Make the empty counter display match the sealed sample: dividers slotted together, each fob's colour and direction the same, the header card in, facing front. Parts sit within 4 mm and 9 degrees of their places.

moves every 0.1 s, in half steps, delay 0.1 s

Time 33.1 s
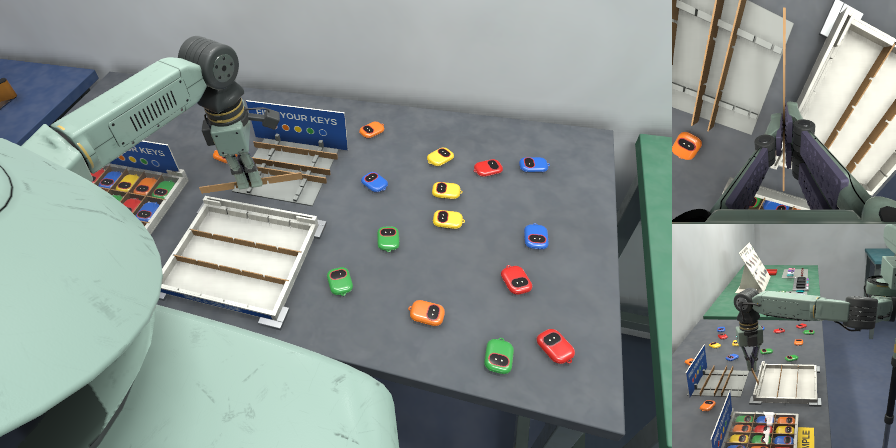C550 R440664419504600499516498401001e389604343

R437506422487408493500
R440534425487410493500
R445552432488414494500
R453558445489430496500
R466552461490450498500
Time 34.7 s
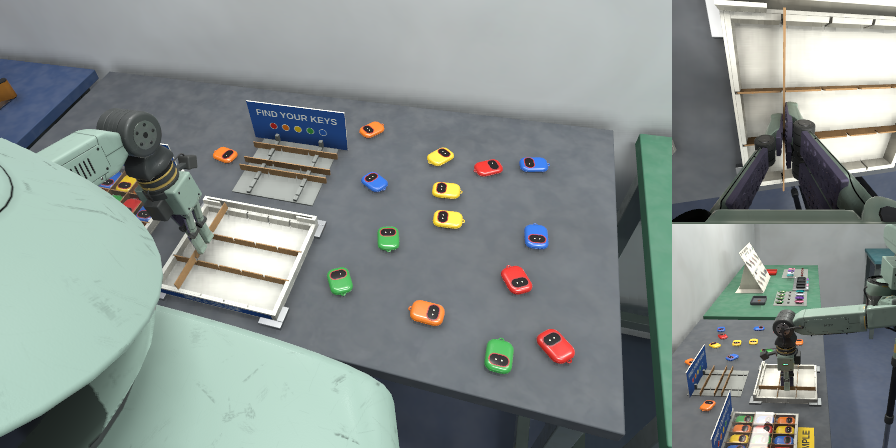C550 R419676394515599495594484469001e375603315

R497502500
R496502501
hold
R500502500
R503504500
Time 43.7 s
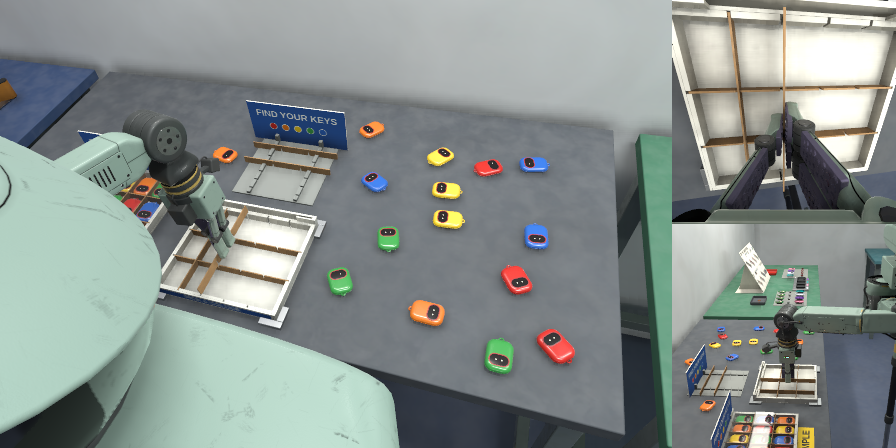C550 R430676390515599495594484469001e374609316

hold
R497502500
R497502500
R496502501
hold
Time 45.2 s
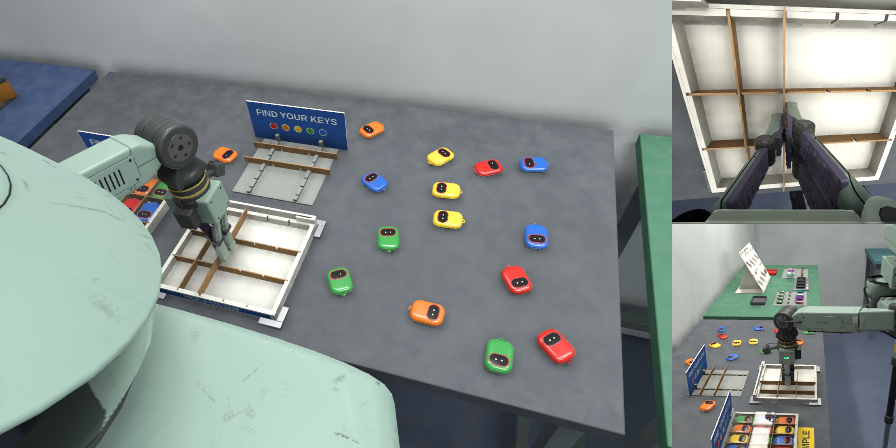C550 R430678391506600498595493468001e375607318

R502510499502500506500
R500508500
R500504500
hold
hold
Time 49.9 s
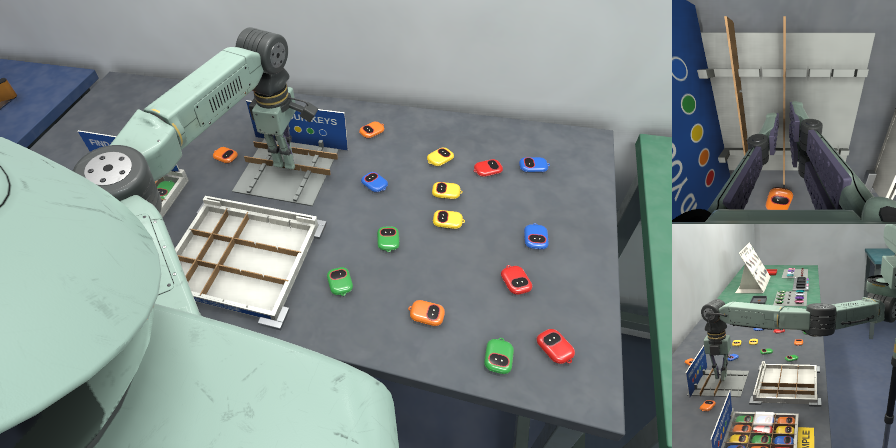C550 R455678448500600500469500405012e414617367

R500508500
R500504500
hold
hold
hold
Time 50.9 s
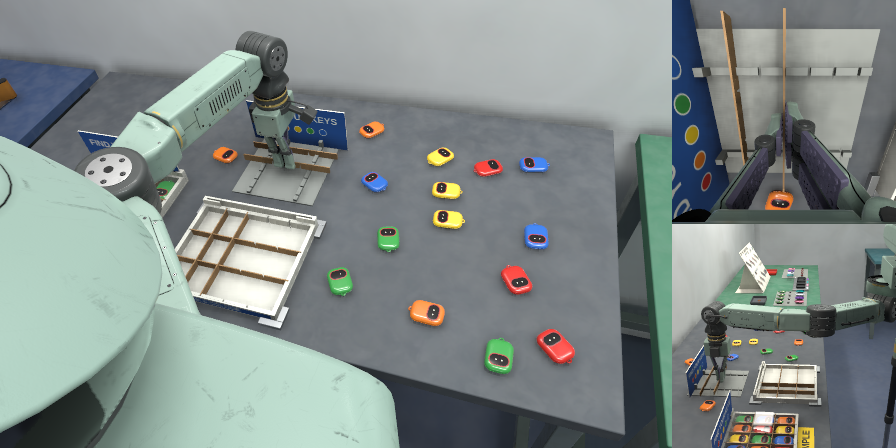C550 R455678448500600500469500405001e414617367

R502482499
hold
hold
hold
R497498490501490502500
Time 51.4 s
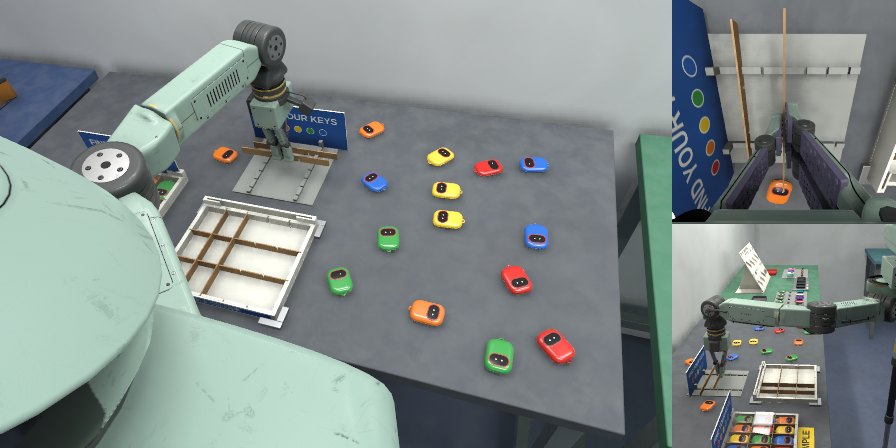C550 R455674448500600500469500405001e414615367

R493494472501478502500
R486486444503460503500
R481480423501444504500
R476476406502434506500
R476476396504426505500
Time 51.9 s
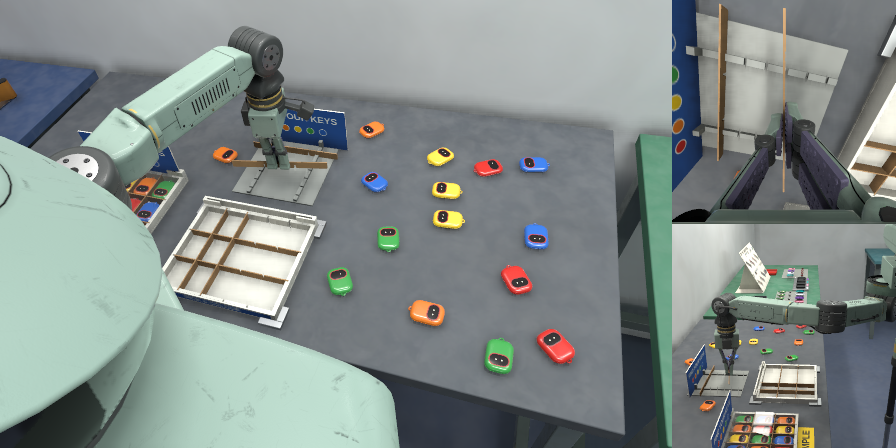C550 R453672437497600502495502400001e405611360

R475478392504422505500
R476480394505424503500
R476488394505422503500
R474498395505424503500
R476512396507426502500e457496434
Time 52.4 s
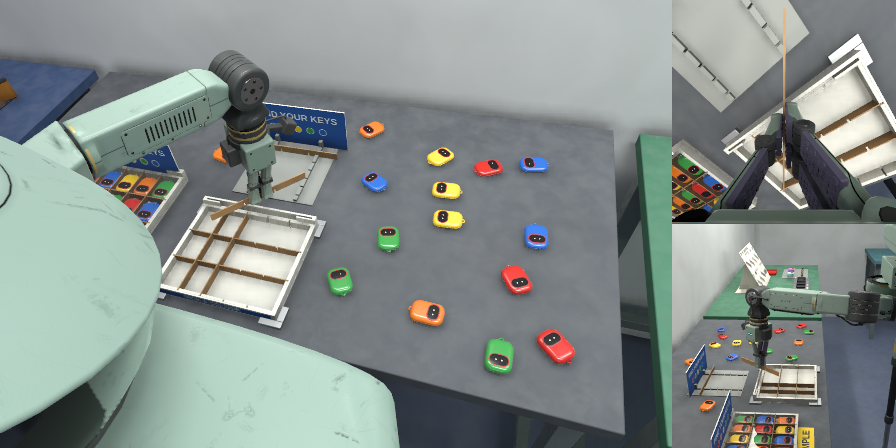C550 R446666410491599505559509420001e390600342

R477524405508430504500e458520444
R482536424507442502500e465524456
R490538449504462502500
R496532473503478500500
R500520490
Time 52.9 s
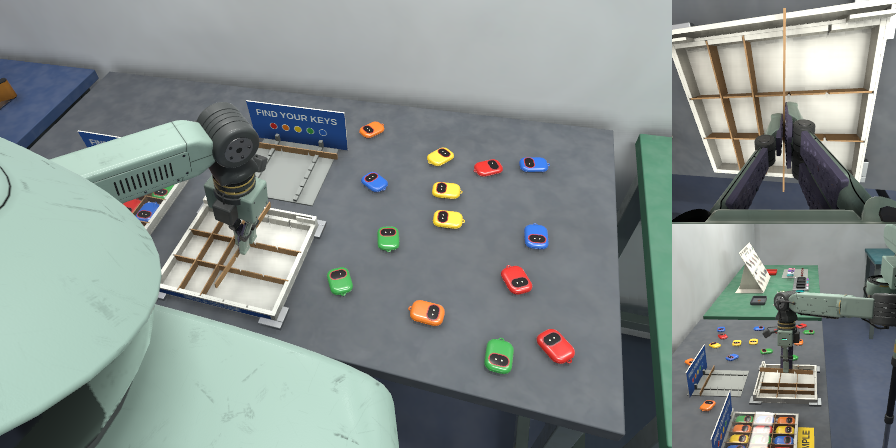C550 R441673388486599505592515463001e381602328

R500510497500498500500
hold
hold
hold
R503502500500498500500
R503506500500496500500
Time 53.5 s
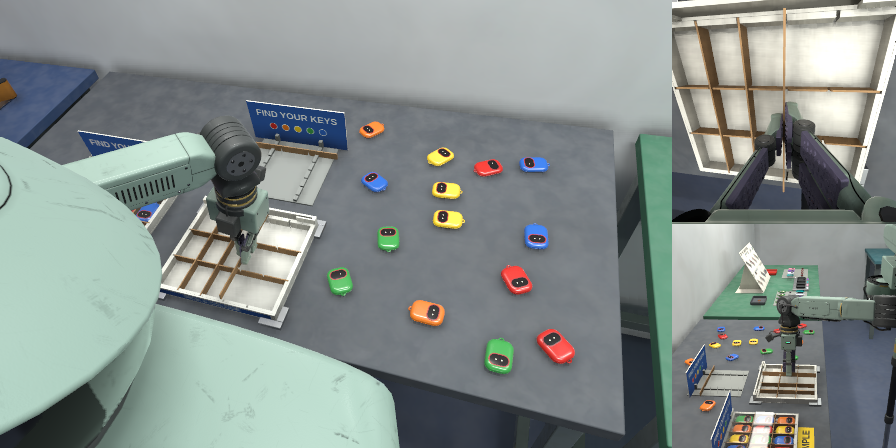C550 R441676387485599505593516467001e380602328

R503506500
R501504502
R503502500
hold
R503500497
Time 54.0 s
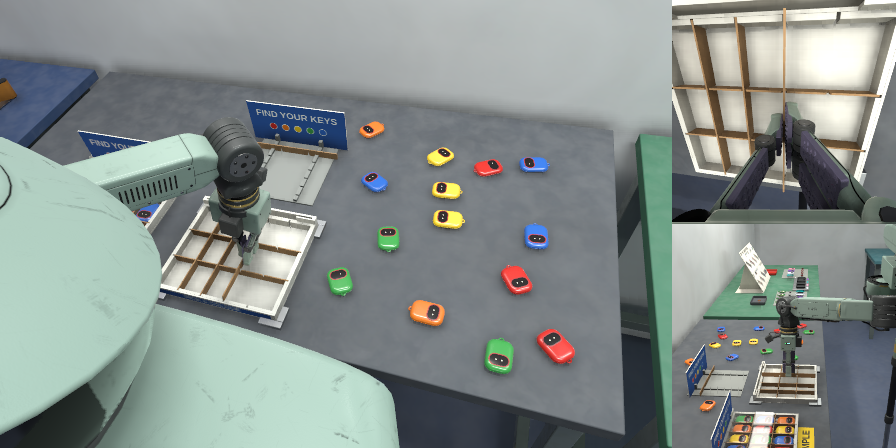C550 R442677387485599505594516469001e381603329

hold
R500502500
R498504501
hold
hold
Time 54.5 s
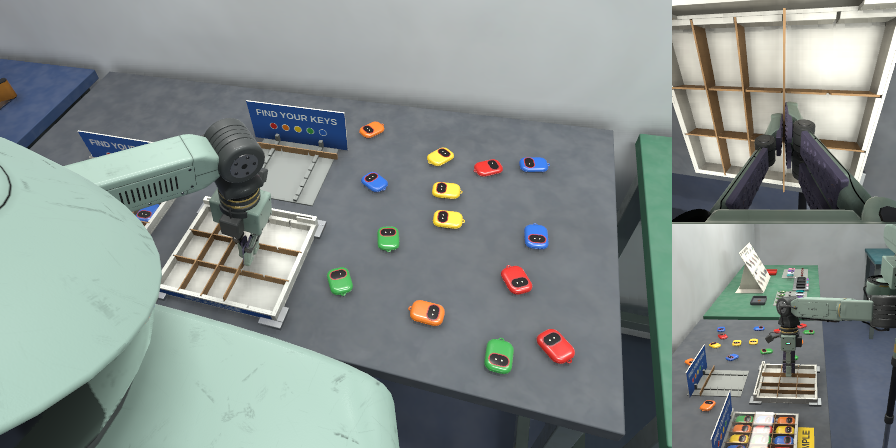C550 R442677387485599505594516469001e381603329

hold
R497502500497500493500
R496506501496500485500
R496510501495500481500
R498510501493500482500
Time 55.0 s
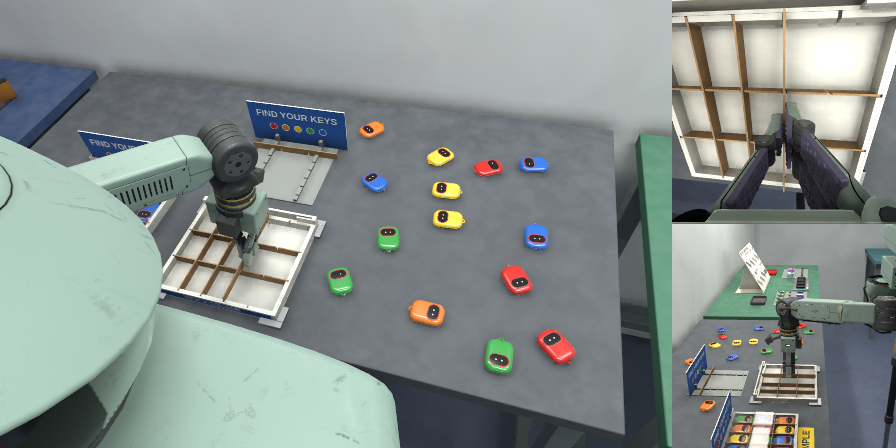C550 R442678387490599503594510469001e379605327

R498510501496500488500
R498510501498500494500
R500508500
R500504500
hold
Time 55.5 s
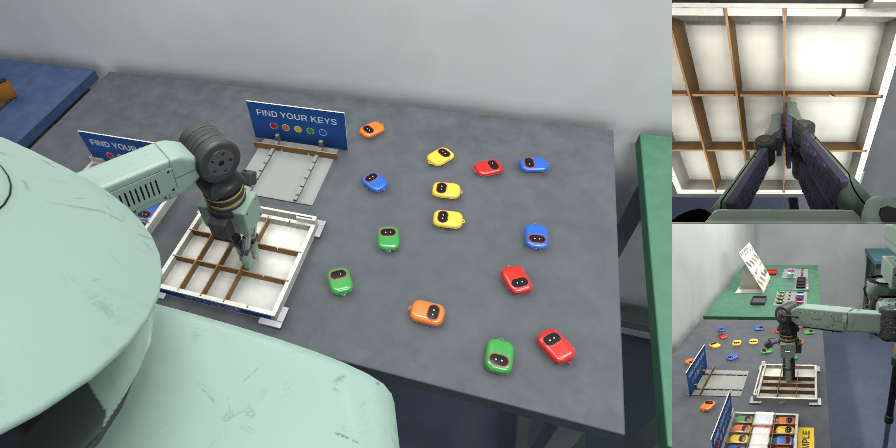C550 R441681387500600500595500469001e377610324

hold
R500502500500500500514
R500502500500500500506
hold
hold
hold
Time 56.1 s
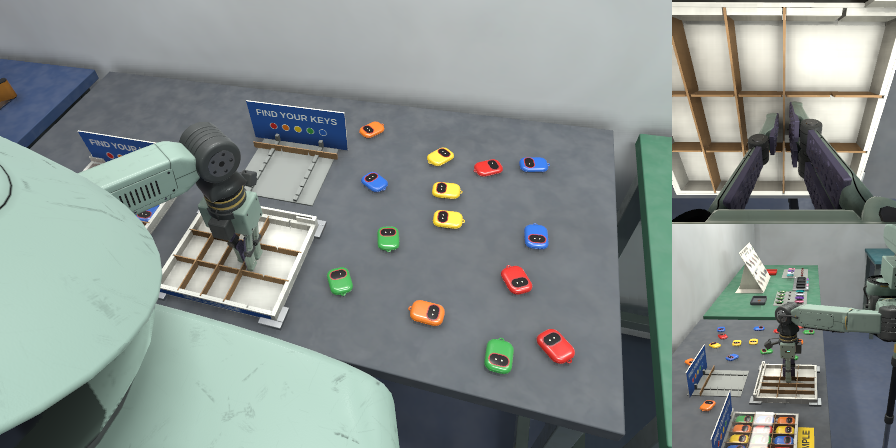C550 R441681387500600500595500469012e377610324

hold
R500490500
R500478500
R500464503500498500500
R500458510500494500500
R504466530502482499500
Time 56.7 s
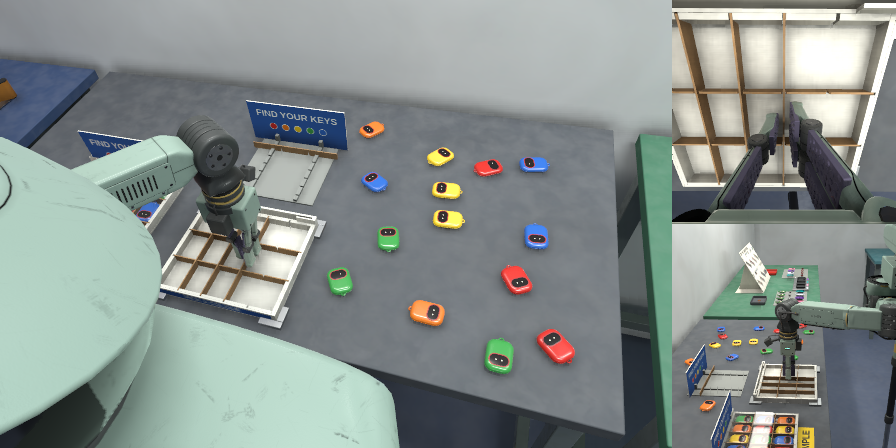C550 R441677387500600500595500469012e377608324

R509482552502468499500
R512494578503454497500
R513500595503442497500
R515500604505438496500
R514500607505436496500
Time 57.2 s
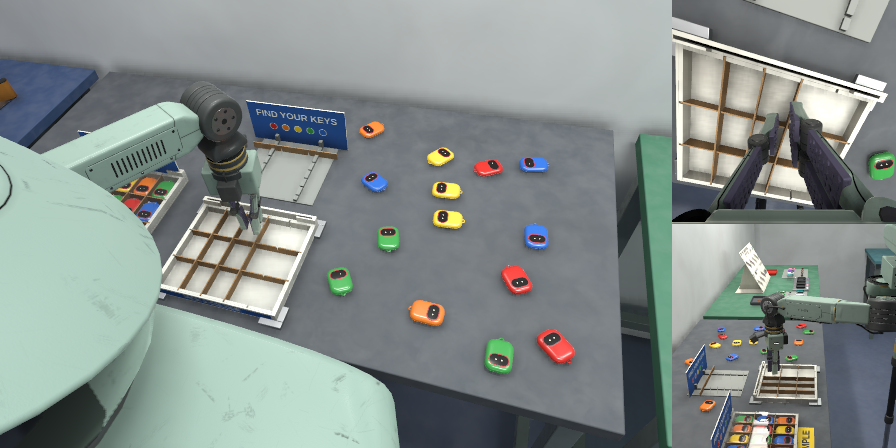C550 R443672403501600502600499501012e383605334

R516500606505438496500
R515500608505436496500
R516502606505438496500
R514500607506436495500
R515500608506436495500
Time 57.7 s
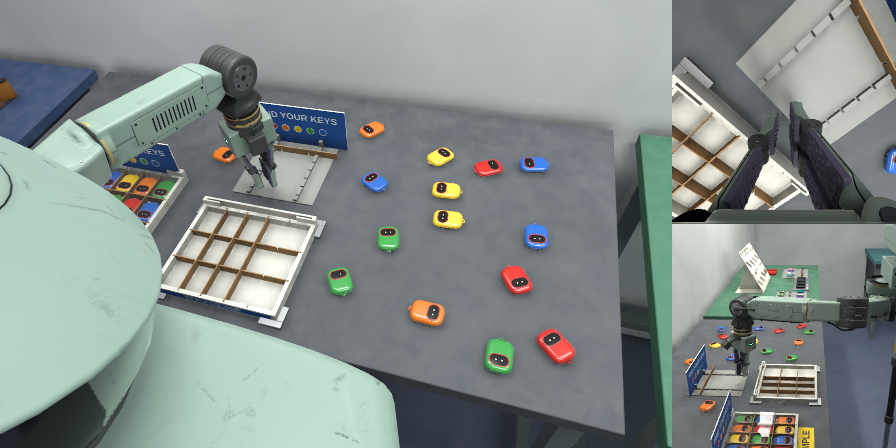C550 R447672430503600505583495555012e396606351

R513500605506438495500
R514504597505442493500
R511508586505448493500
R509514565505460496500
R504514540504476499500
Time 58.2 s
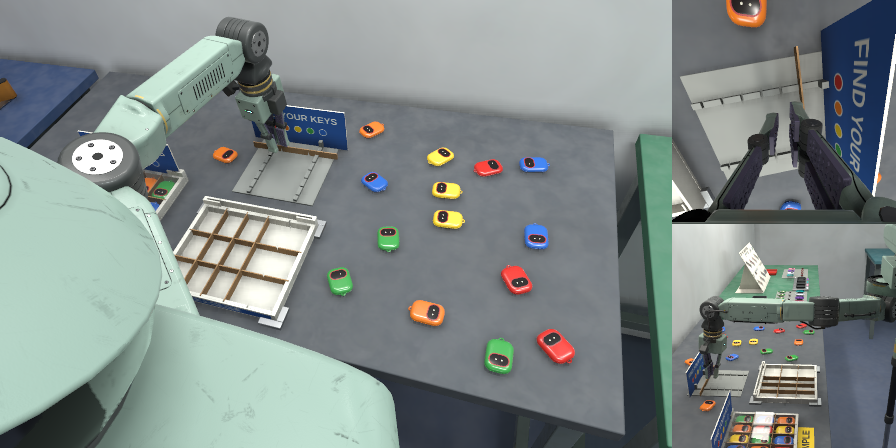C550 R451672457504599510542489590012e415611367

R502508519503488500500
hold
hold
hold
R509500498
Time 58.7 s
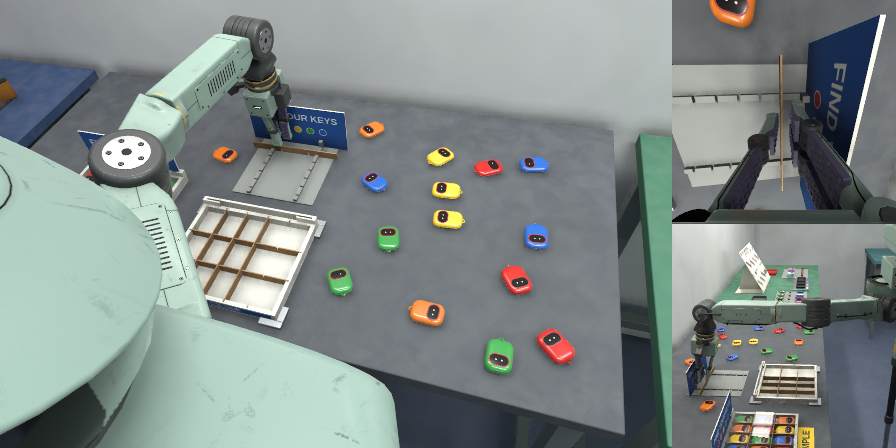C550 R452674462504599511532488594012e420613369

R518502493
R530506489
R534512485
R528520490
R513526494500500497500
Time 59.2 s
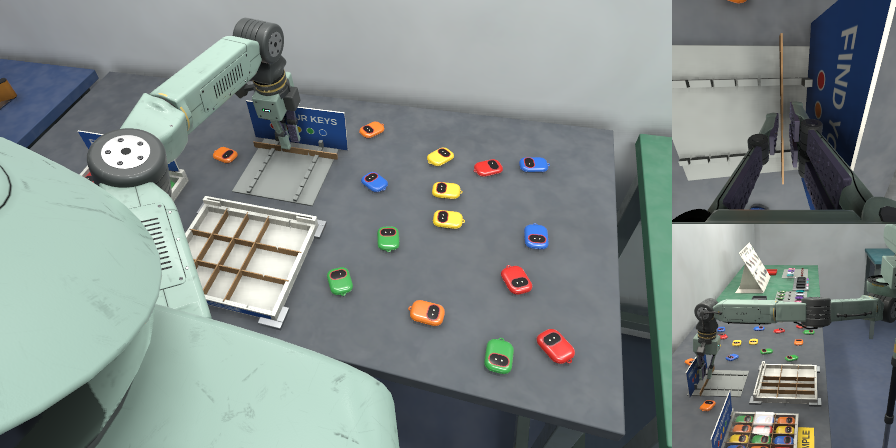C550 R457676460504599512532488594012e420612369

R504524499
R500516500500500500488
R500506500
R500502500
R500502500
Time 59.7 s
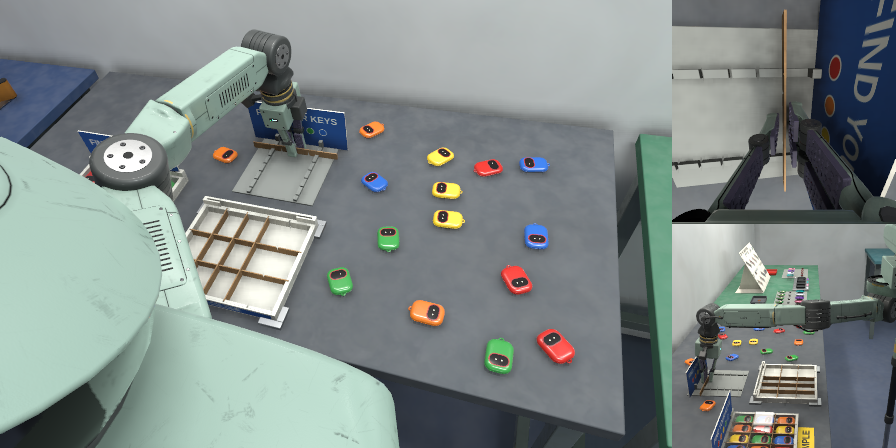C550 R459680459504599512532488594008e420614370

hold
hold
hold
hold
R499488498
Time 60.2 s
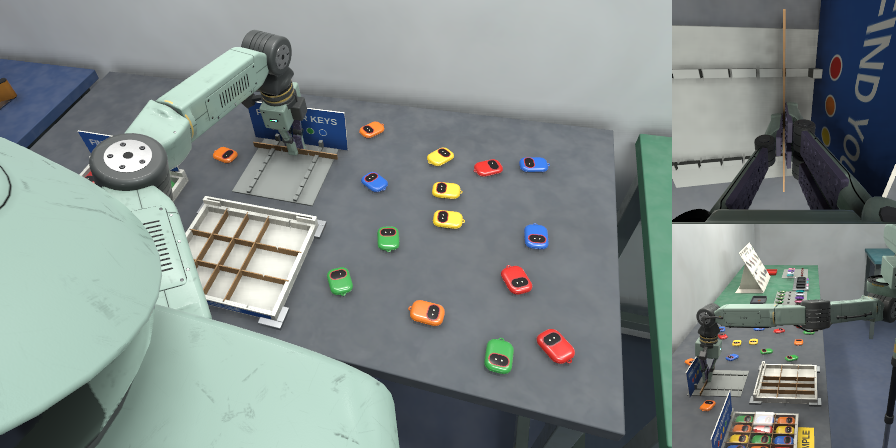C550 R459681459504599512531488594001e420614370

R500476497
R499468496
R499470496
R499482498
hold
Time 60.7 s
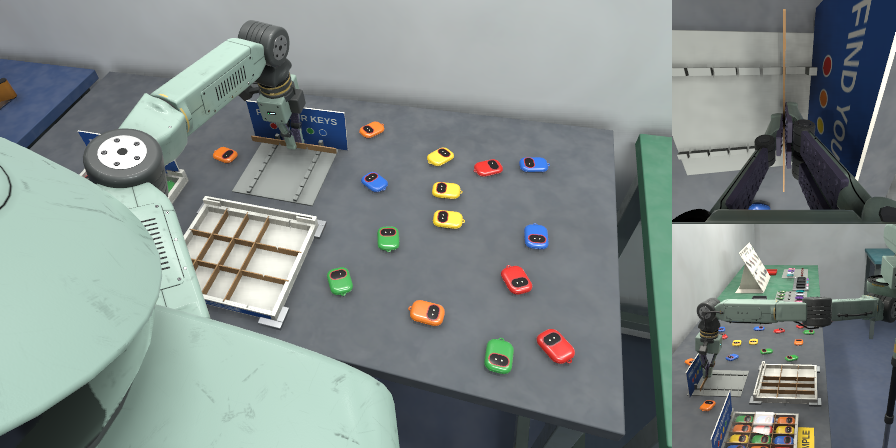C550 R459675458504599512532487594001e419612369

hold
R500498487501508502500
R496494470500518503500
R493488444499532508500
R492484419498546510500e444478463
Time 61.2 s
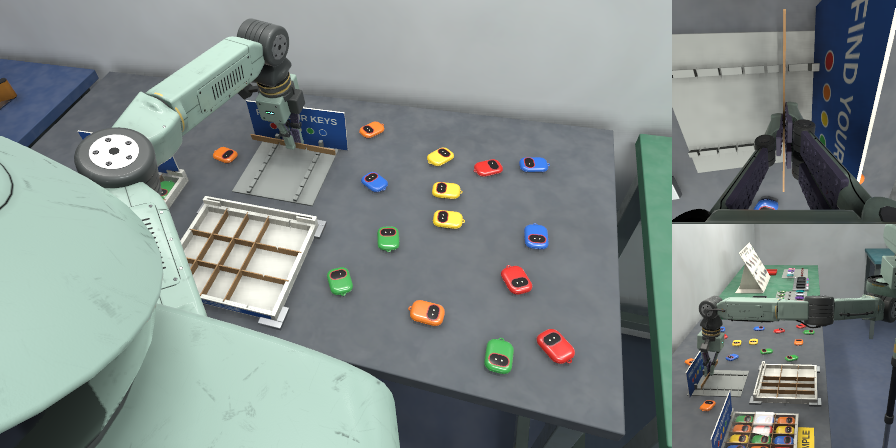C550 R458674456503599512538488592001e416610367

R491480402497556513500e438472452
R489478394496562514500e440472448
R490480389493564513500
R490482389491564515500
R490484389491566515500
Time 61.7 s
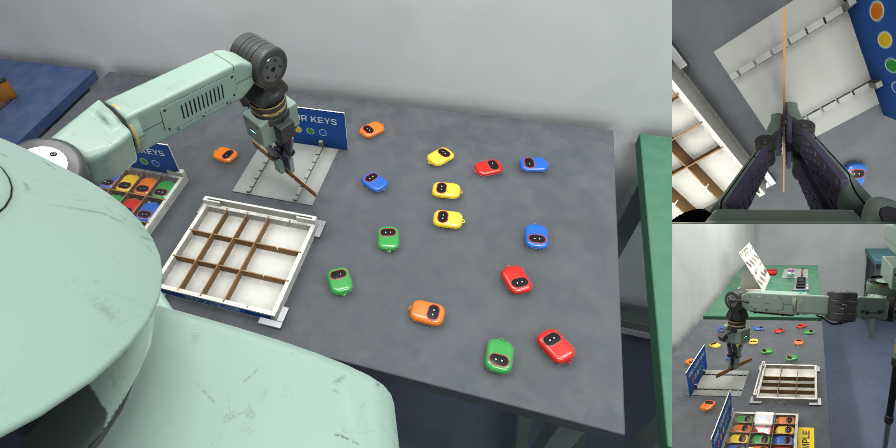C550 R456669431497599511578495563001e401603354

R489486388490566513500
R489492388487564513500e461490452
R490500389487564513500e457520460
R491514394489562512500e457534463
R489526401489558512500
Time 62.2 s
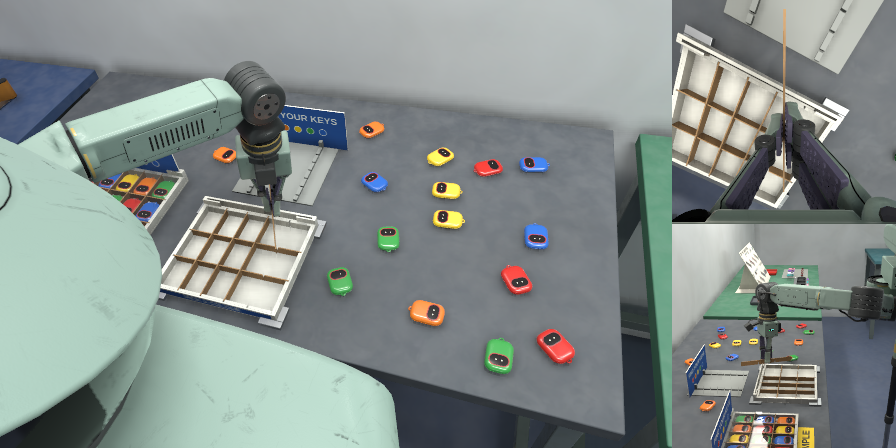C550 R454666402490599507599509508001e389599341

R493536421489548509500
R496540444489534506500
R499534470494520502500
R503522487498508501500
R503510497
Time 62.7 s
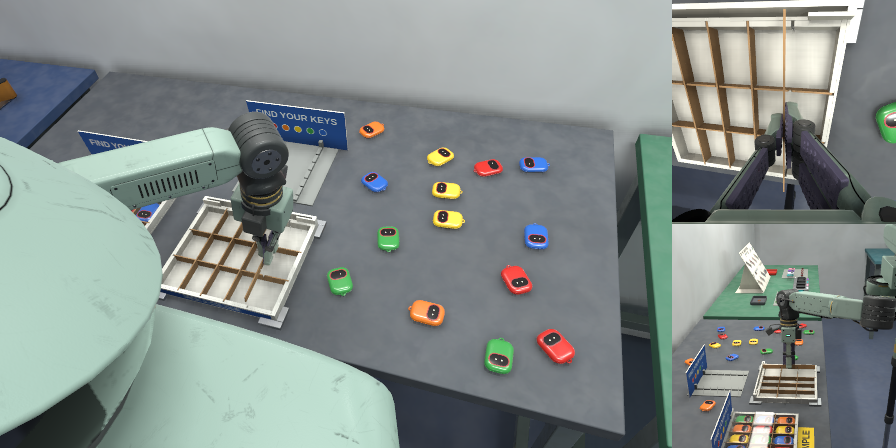C550 R452674384485599505594515470001e384604335

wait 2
R500500500
hold
R500504500
R500506500500502500500
R500506500
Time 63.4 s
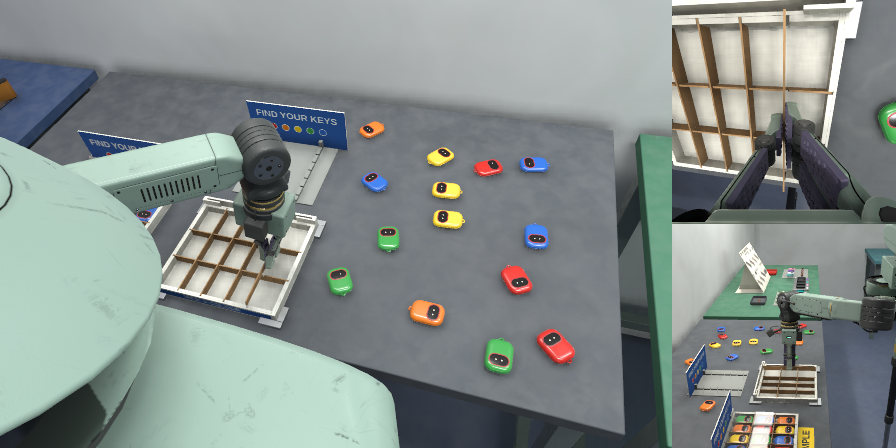C550 R452676383485599505594516470001e384605335

R502504499
R503504500
R504504499
R504504499
hold
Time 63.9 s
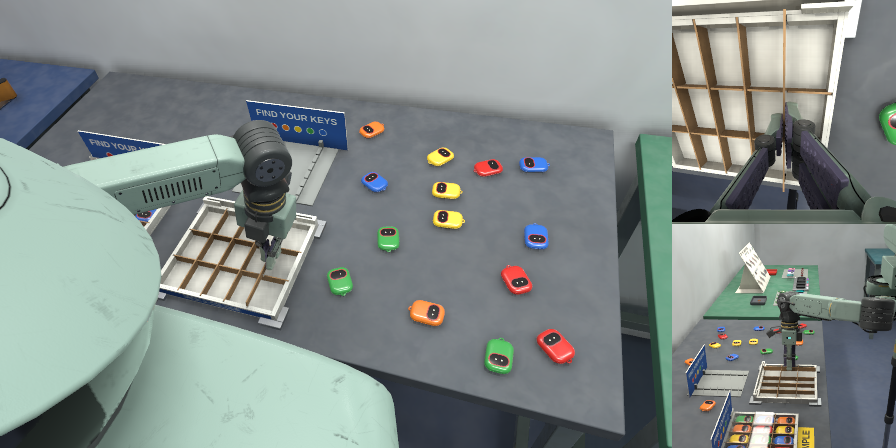C550 R453677383485599505594516469001e384605336

R500502500
R497504500
hold
hold
hold
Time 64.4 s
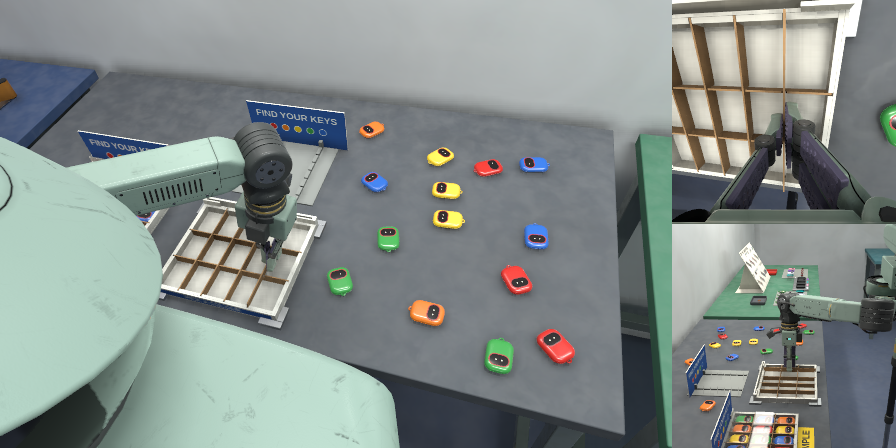C550 R453678383485599505594515469001e384606336

R498502501497500493500
R497504503496500485500
R496508501493500482500
R496510501493500482500
R498512501496500488500
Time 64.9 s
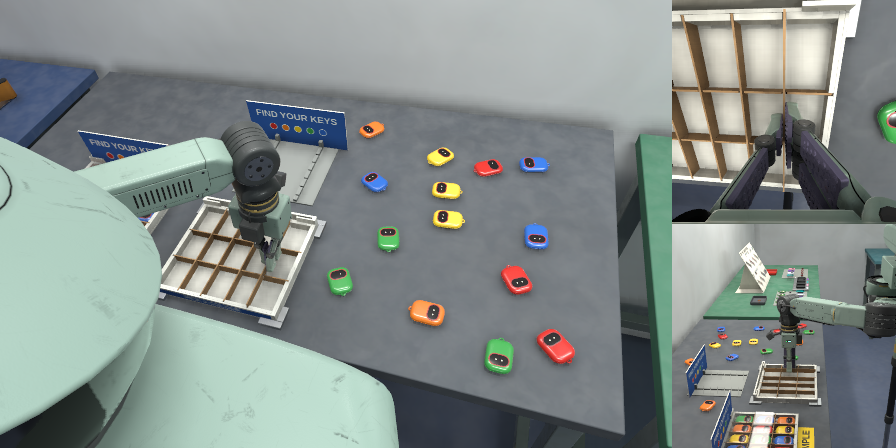C550 R452678383494600502595507469001e381609333

R498510501499500493500
R500508500
hold
hold
R500502500500500500514
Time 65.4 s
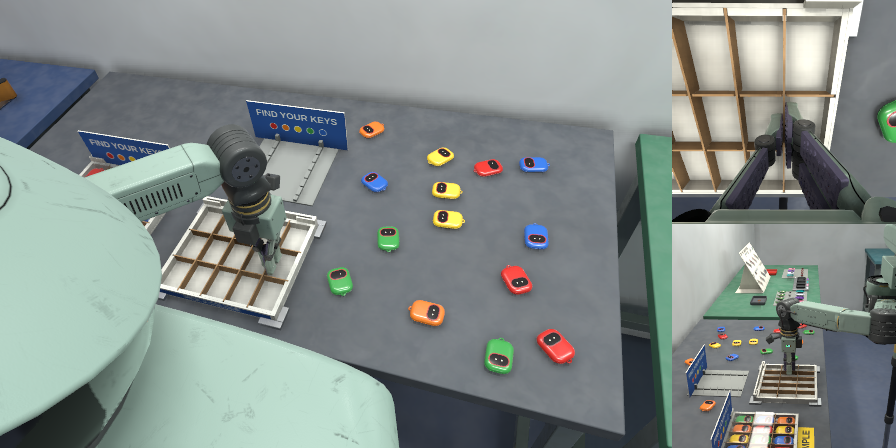C550 R452680383500600500595500469001e379613330

R500502500500500500506
R500502500
hold
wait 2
R500490500
R500478500
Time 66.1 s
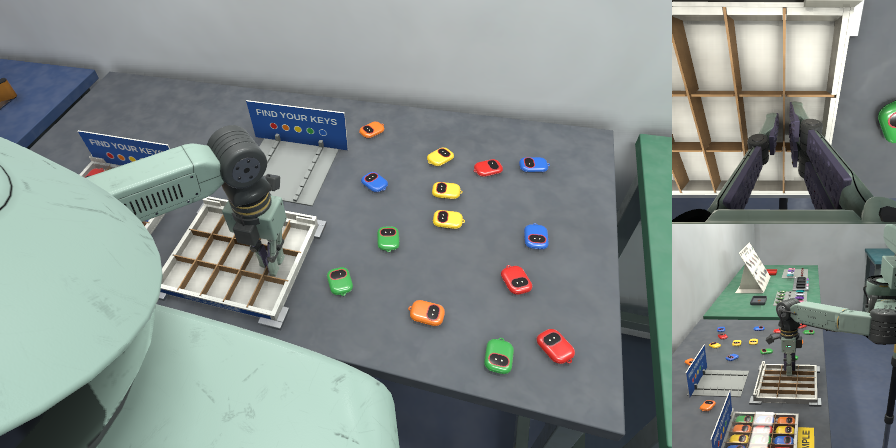C550 R452681383500600500595500469012e379613330

R502466499500502500500
R504462499500510500540
R510472497498528501500
R519486495500546500500
R529498492500568500500
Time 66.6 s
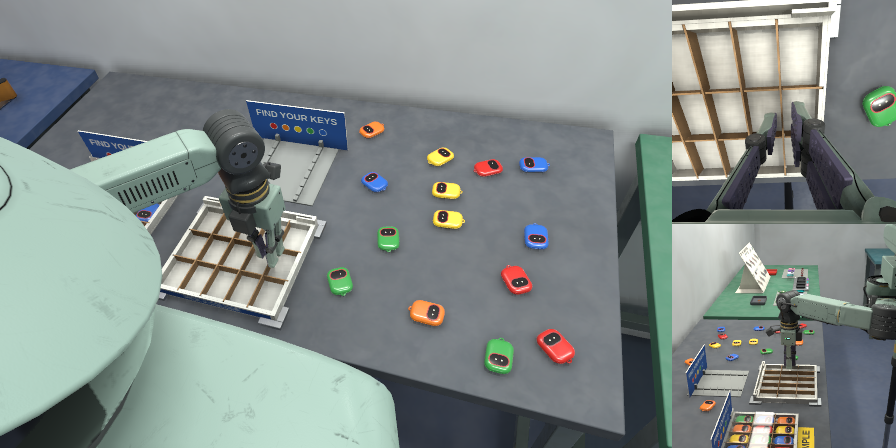C550 R453673383500600500592500460019e379610330

R534500488500582500500
R537500485500590500500
R538500487500590500500
R538500487500590500500
R538502487500592500500e518524532
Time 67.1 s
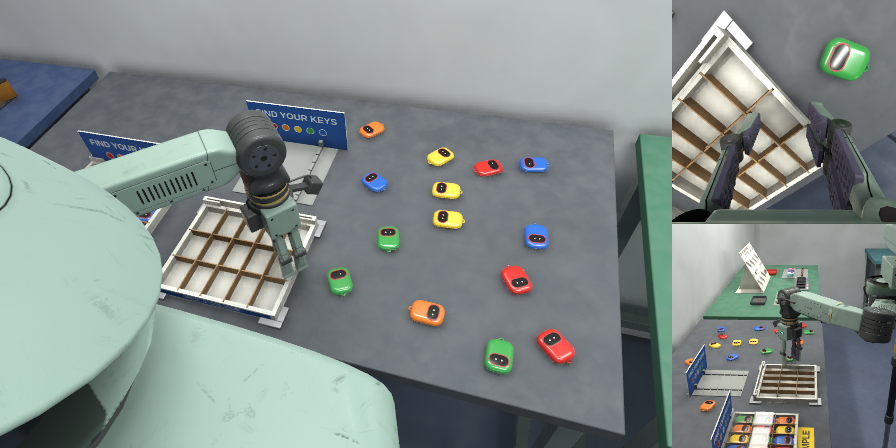C550 R462673380500600500542500409052e382613336

R538500487500594500500
R538500487500592500500
R538500487500592500500
R538502487500590500500
R537502488498590501500
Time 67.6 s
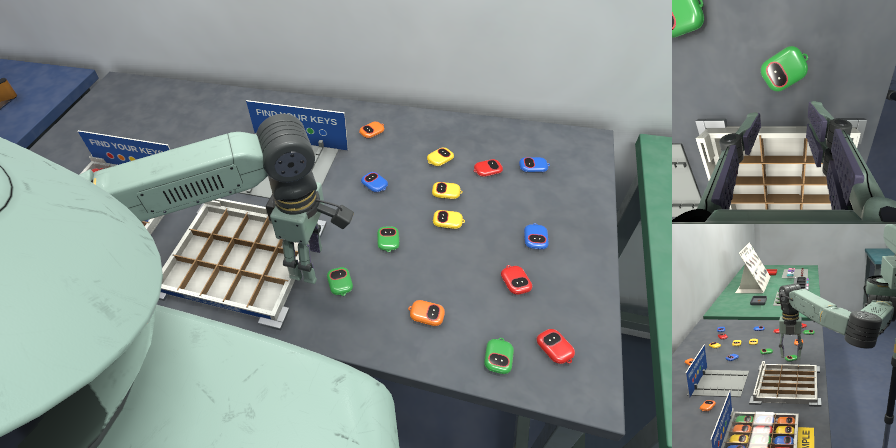C550 R472673377500600500460500408052e387618345

R536504487498590501500
R536512487500586500500
R532522489499576498500
R525522493499558498500
R515516496500534500500
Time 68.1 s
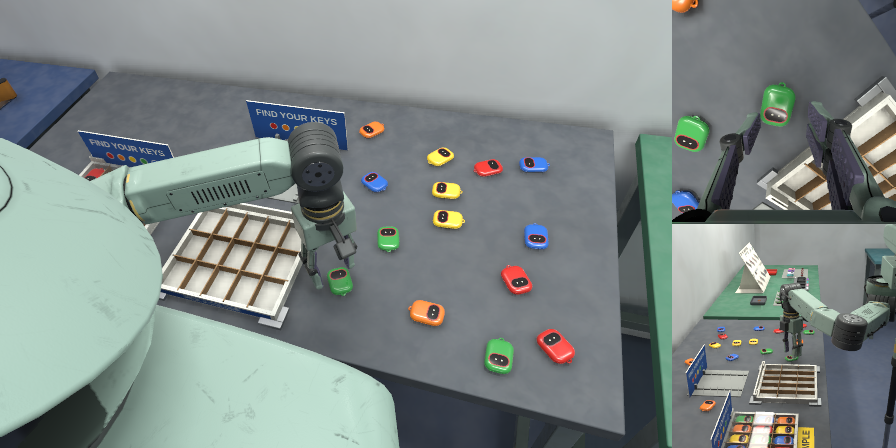C550 R481675373499600500407499463052e394622352

R506510498502518499500
R502504499
R500500500500500500500
hold
R500500500
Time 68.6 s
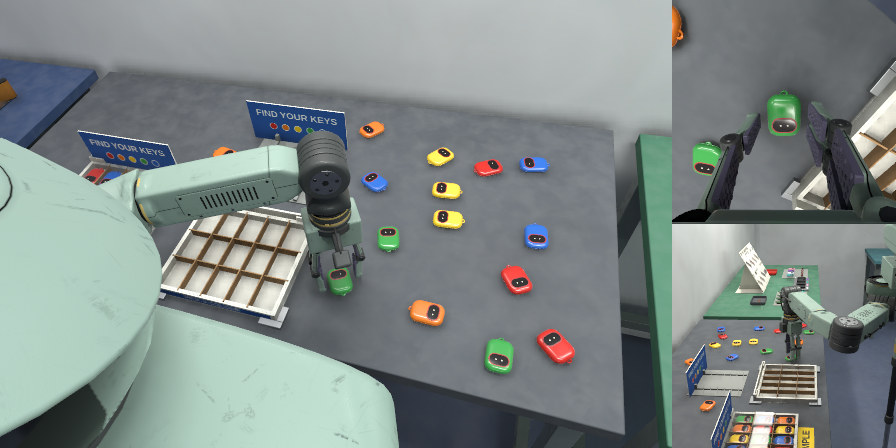C550 R483678373500600500402500479052e395624354

R500506500500498500500
R498514501
R498516501
R500512500500500500482
R500508500
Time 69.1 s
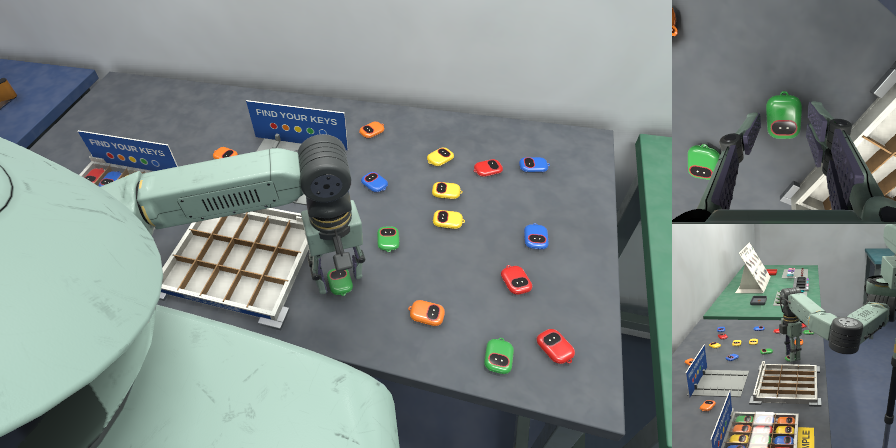C550 R483680373500600500402500479052e395625354

hold
hold
hold
R500490500
R500480500500500500494
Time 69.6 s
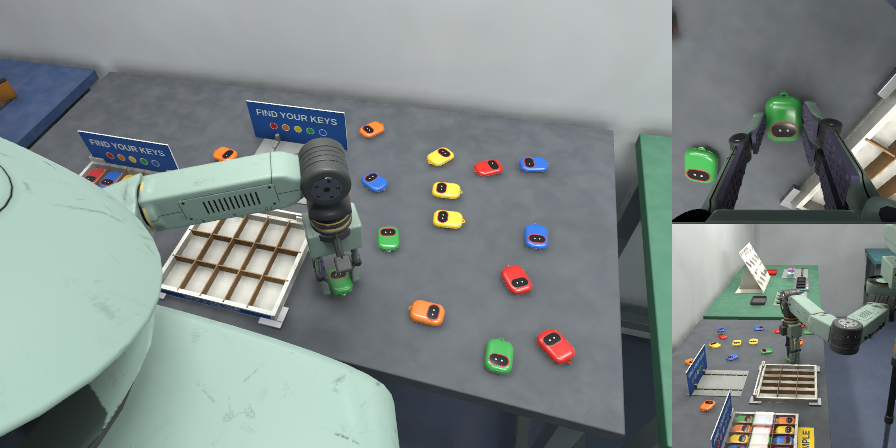C550 R483681373500600500402500479039e395625354

R500474500
R500476500
R500484500
hold
hold
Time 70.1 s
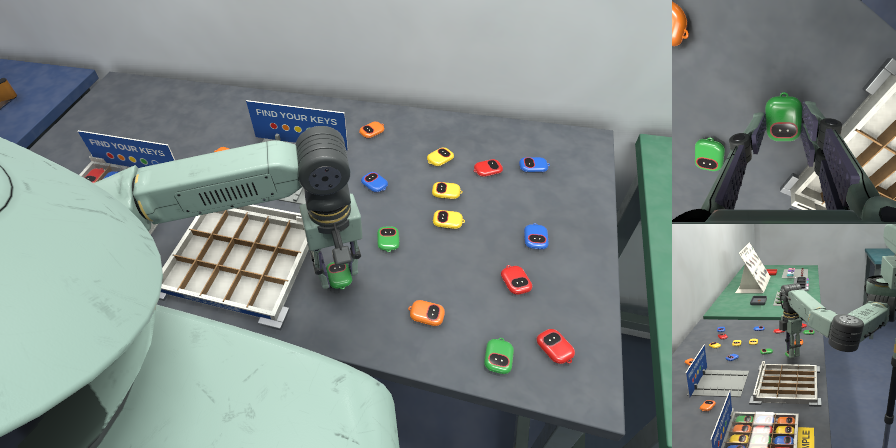C550 R483676373500600500402500478039e395622354

hold
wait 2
R488496502500488500500
R473494501500472500500e478504479
R448488503500448500500
R428484507500428500500
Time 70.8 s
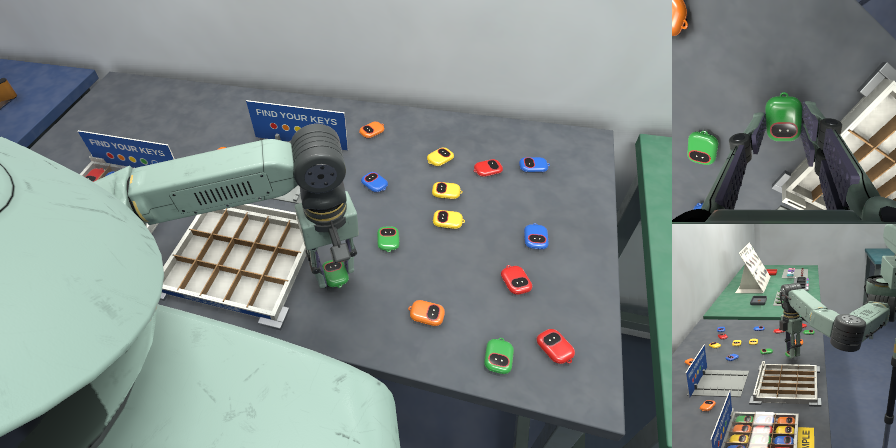C550 R480675373500600500405500469039e393622352

R412482509498412501500
R407482509498406501500
R405480510500404500500
R402480509500404500500
R402480509498404501500
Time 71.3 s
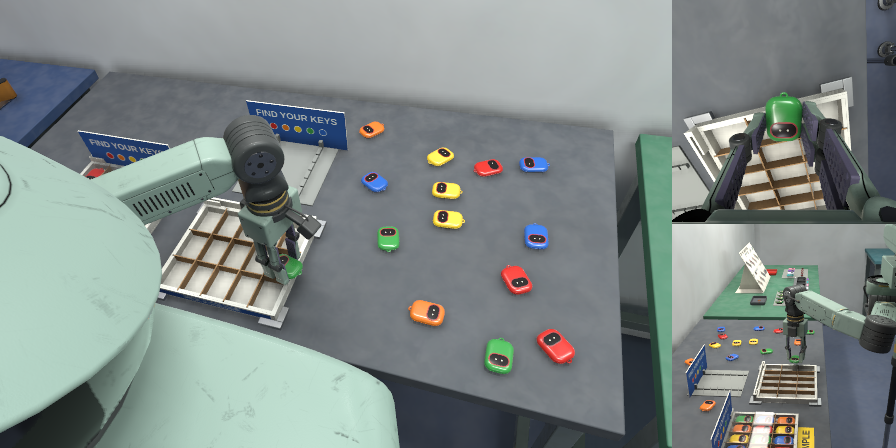C550 R458670375500600500454500411039e379619332

R402482509498402501500
R404486508500402503500
R407492509501404502500
R405498510501404502500
R405504510500406500500
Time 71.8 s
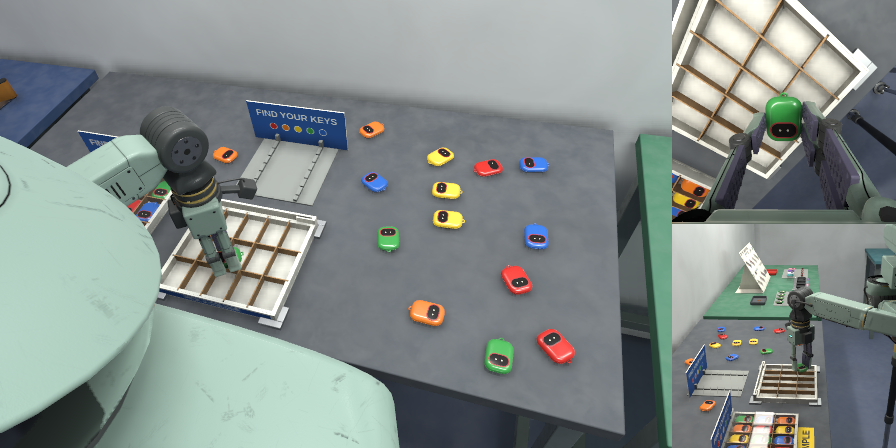C550 R433666378500600500540500408039e371614312

R409514509500408500500
R418526507498416501500
R440538505500440503500
R464544503501464502500e495522484
R486536501501482502500e496524495
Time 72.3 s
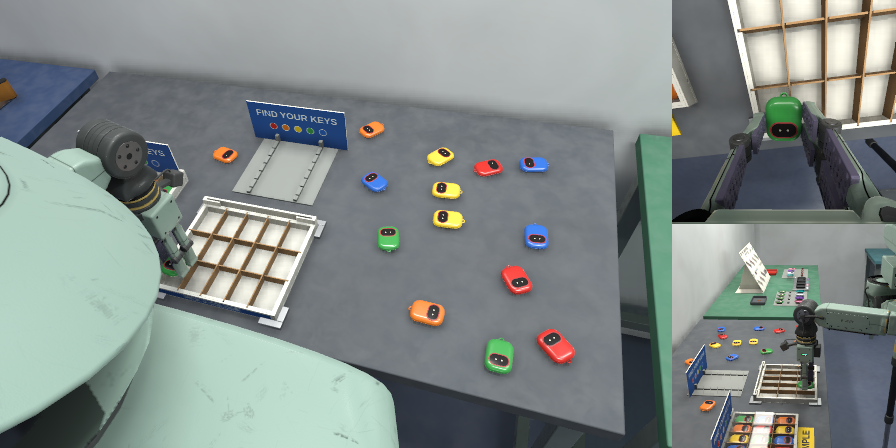C550 R411671380501600499592499461039e369613300

R498522501e498514501
R501510502
R500504500
hold
hold
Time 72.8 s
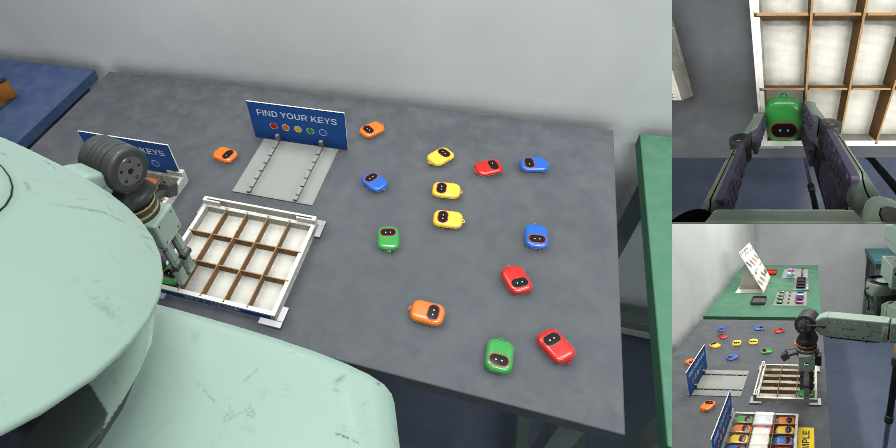C550 R409677380500600500595500468039e369617299

R502500499
R502500496
hold
R502500499500500500515
R500500500500500500508
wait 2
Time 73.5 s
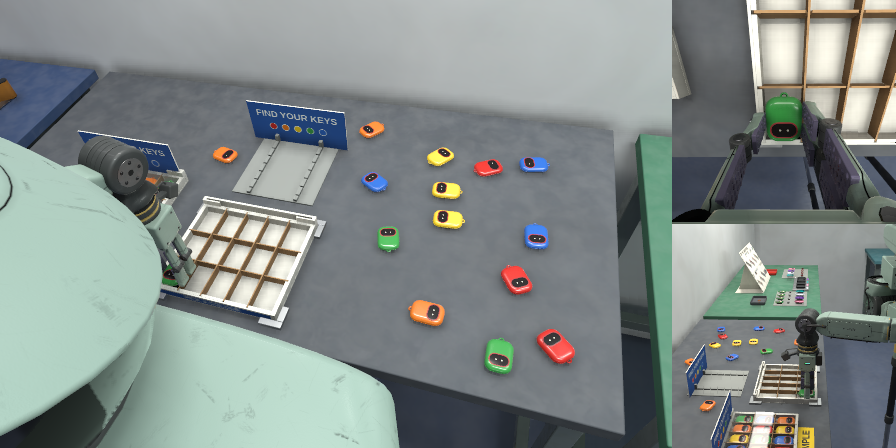C550 R409677379500600500595500468039e368617299

hold
hold
hold
hold
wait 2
R503490500500502500505
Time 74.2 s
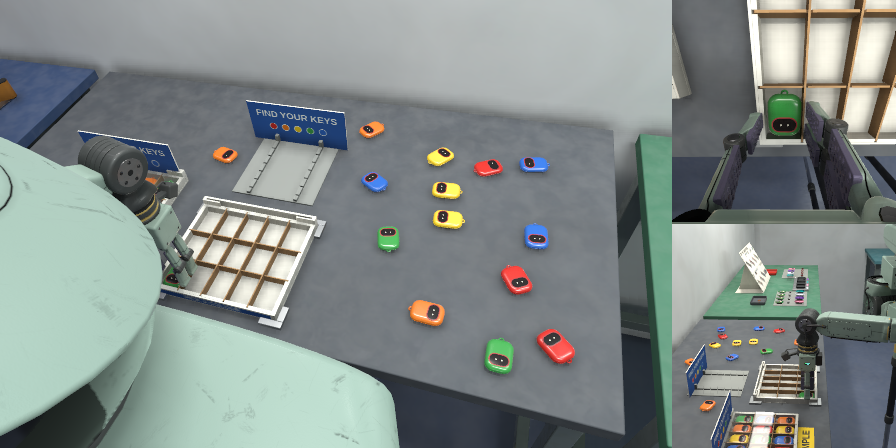C550 R409677379500600500595500468047e368617298

R510482502500508500500
R528480506500524500500
R549484509500542500500
R574490512500564500500
R594496514500580500500
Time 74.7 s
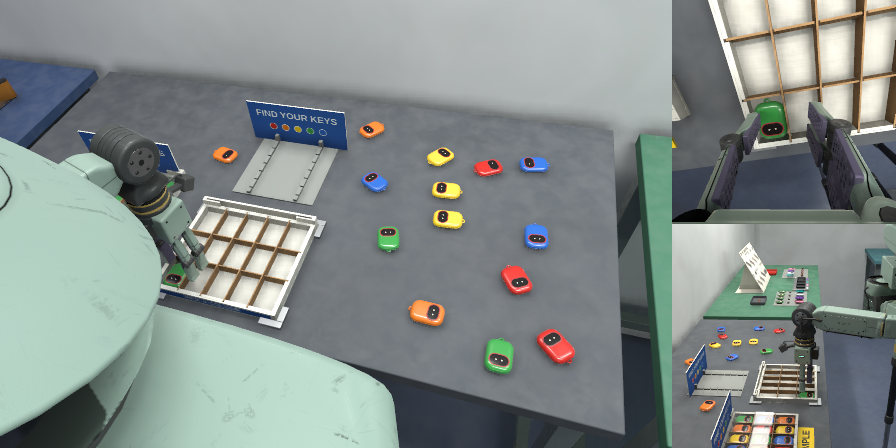C550 R417673381500600500585500447052e369615302

R602500515500586500500
R606500517499592498500
R606500517499590498500
R606500517500590500500
R603500517502588499500
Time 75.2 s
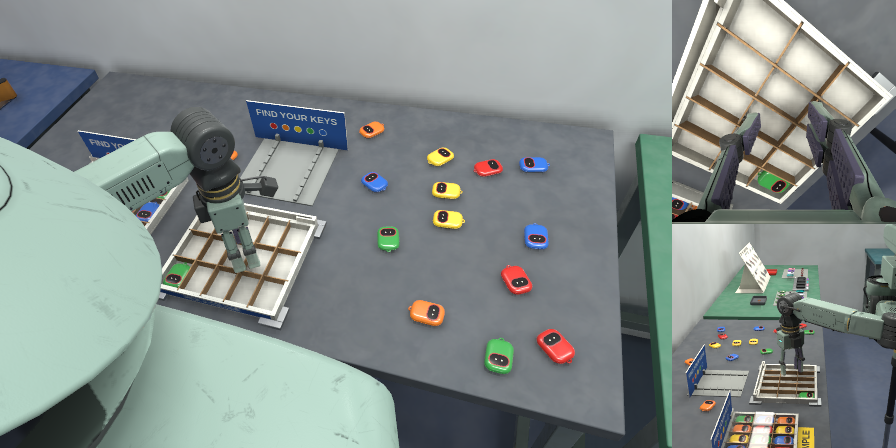C550 R444673385500600499520500402052e375616324

R603500517500588497500
R606500517499590498500
R606500517500590500500
R603500517502588499500
R603500517502590499500
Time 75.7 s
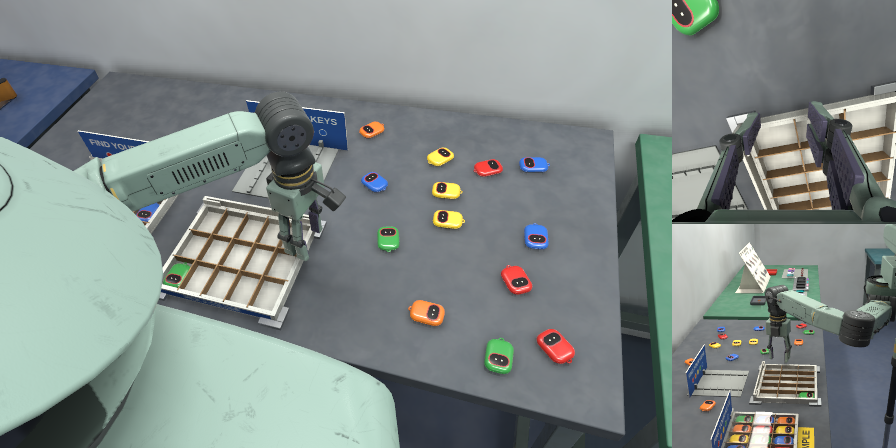C550 R472673390499600499441499419052e390617347

R603502517502588499500
R603504517502588499500
R598514516500584500500
R585522513500574500500
R562522509500554497500
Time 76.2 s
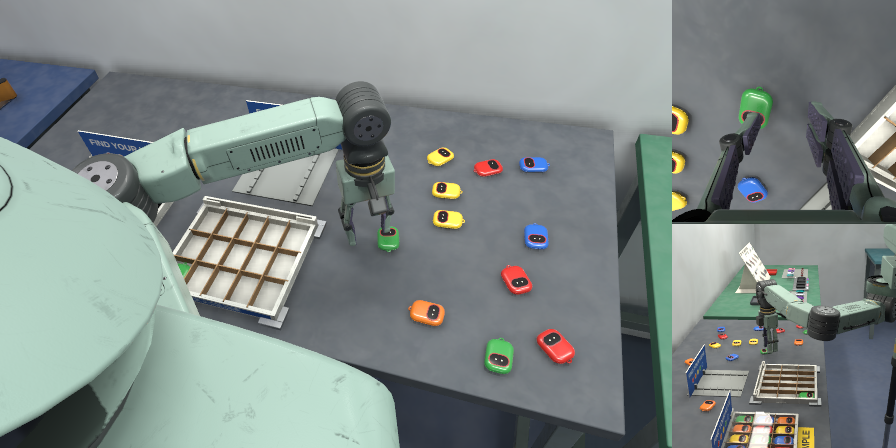C550 R499675394499600500401499485052e411619366

R538516505500534497500e528518516
R515510503502516499500e513512507
R506504501e501508502
hold
hold
